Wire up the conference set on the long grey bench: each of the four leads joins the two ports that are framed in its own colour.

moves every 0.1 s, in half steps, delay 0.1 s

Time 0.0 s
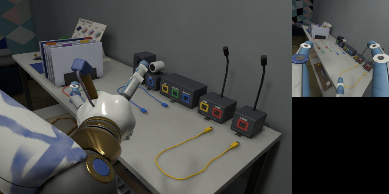C526 R488548353501508600598518498142t500418647i571541647m429541647e420499302

hold
B501503503
B502511509
B503522518
B504533527
B506541534
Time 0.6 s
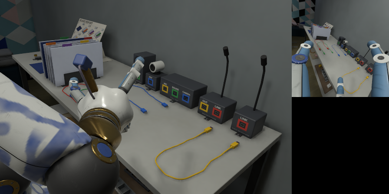C526 R485548362497508600598518501142t500418647i571541647m429541647e419499307

B507548540
B507552543
B507554545
B507553545
B506551543
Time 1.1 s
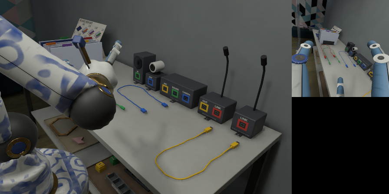C526 R469548397481508598597518517142t500418647i571541647m429541647e414499331

B506545538
B505539533
B504529524
B503519516
B502508507
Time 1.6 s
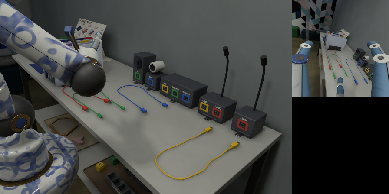C526 R453548423470508595594518529142t500418647i571541647m429541647e405499352

hold
hold
hold
hold
E493502
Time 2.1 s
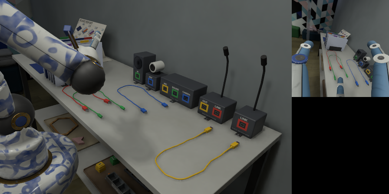C526 R452548424469508595594518529142t500418647i571541647m429541647e405499354

E471507
E438514
E407520
E390524
E393524
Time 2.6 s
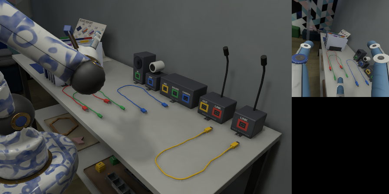C526 R452548424469508595594518529142t500418647i571541647m429541647e405499354

E416519
E450511
hold
hold
hold
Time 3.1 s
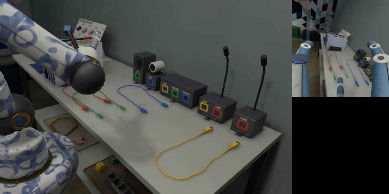C526 R452548424469508595594518529142t500418647i571541647m429541647e405499354

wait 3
Rt500504500i497498500m503498500
Rt500513503i486492504m514492504
Rt500536507i476486506m524486506
Rt500536506i476486505m524486505
Rt500538501i476486502m524486502
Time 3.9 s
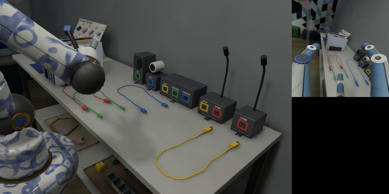C526 R452548424469508595594518529107t500442652i554531651m446531651e404499354

Rt500541491i476486499m524486499
Rt500541485i478487497m522487497
Rt500538478i483490496m517490496
Rt500533472i488493495m512493495
Rt500526473
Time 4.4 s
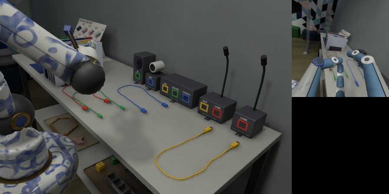C526 R452548424469508595594518529021t500504635i523513649m477513649e404499354

Rt500520476
Rt500511484
R504500500500502500500t500504489
R523500498498508499500
R548500495495514497500t500500495
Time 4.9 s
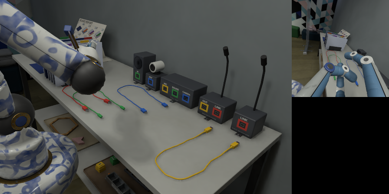C526 R453548424470508595594518528030t500528604i518510647m482510647e405499354

R577502494490518496500
R599506494486516496500t500499498
R615510495481514493500
R624516496474510488500
R625520497466506486500
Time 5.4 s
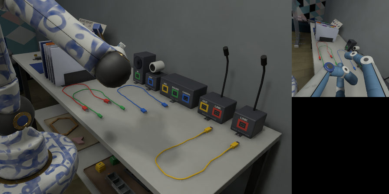C526 R478550422484522596598515513030t500527600i518510646m482510646e417494368

R625524497463502484500t500501500e605526626
R625528494461498480500t500501501e597534583
R623532493460494477500
R621536496457492470500t500500502
R623542497456490465500
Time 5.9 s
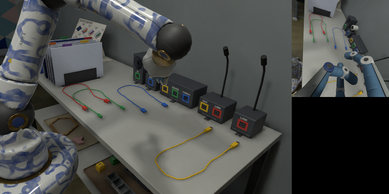C526 R512559420489557581599501513030t500528601i518510646m482510646e445501399

R618544497456490460500t500500501
R618548497457490456500e548544540
R614552496460490451500e536542540
R611558497465490447500e526536538
R608564495472490444500
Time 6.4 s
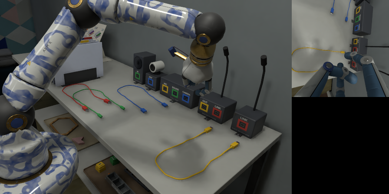C526 R544573419509584554591471529030t500528602i518510646m482510646e461514411

R606570494476490440500
R600576495483490442500
R594582493488492445500e527534517
R581582492493496455500e533538511
R562578492496498469500e536540504
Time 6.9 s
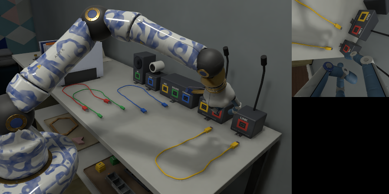C526 R572594418546578543564437544030t500528602i518510646m482510646e468523417

R539564494498500485500e531536500
R523554498
R510534499498500499500
R503518499
hold
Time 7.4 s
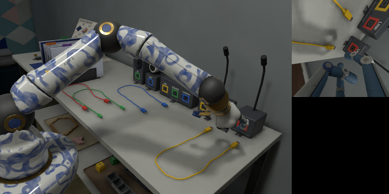C526 R580607417553574542558432546030t500528602i518510646m482510646e476532417

R500502500
hold
hold
R508512495
R514526492
R514538492500502500500
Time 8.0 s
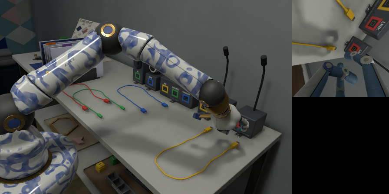C526 R582610417553574542558432546030t500528602i518510646m482510646e477533417

R510546495
R507550497
R504550498e517530504
R500540500
R500528500
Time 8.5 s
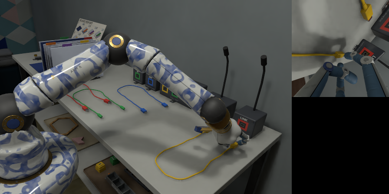C526 R584623416553574542558432546030t500528602i518510646m482510646e482540416

R501516498
R501510498
hold
hold
hold
Ri484491495m516491495
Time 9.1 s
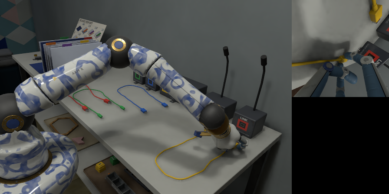C526 R584626415553574542558432546030t500528602i518510646m482510646e483543416

Ri482490491m518490491
Ri482490490m518490490
Ri479491487m521491487
Ri480493488m520494488
Ri480495489m520495489
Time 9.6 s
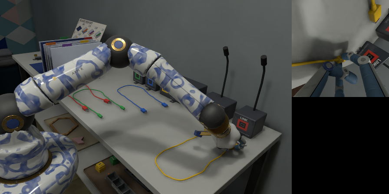C526 R584626415553574542558432545021t500528602i513503644m487502644e483542416

Rm520496489
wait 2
R499486502
R495464504
R491442511
R485432524
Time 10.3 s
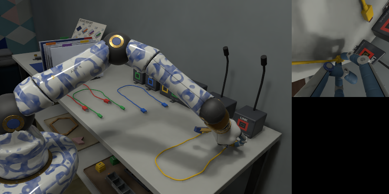C526 R583620416553574542558432546020t500528602i513501644m487501644e482540416

R472434544500498500500e458458525
R461444561501496498500e448460533
R454462573
R452478576499498497500
R450490582500496496500
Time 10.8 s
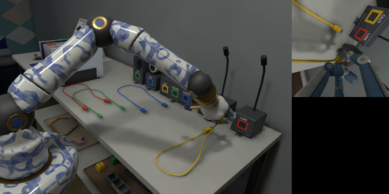C526 R574606431553573543556431546020t500528602i513501644m487501644e470529423

R452500583
R454508584501496498500e455490533
R456516581501496498500e462498533
R466524573501496498500e473506531
R478528564
